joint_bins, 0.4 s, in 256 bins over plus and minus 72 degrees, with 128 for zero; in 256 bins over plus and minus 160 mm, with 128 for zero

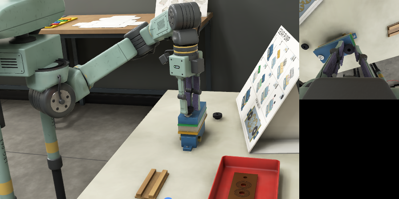R joints -58 107 66 107 66 107 146, 650 7 985, 1 0 -100, -38 -92 0, 28. Torso joints 574. Base. Camera 920 -1076 1406, -31 89 -34, 95 31 -7

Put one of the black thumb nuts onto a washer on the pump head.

128 128 128 128 128 128 131 42 128 128 128 128
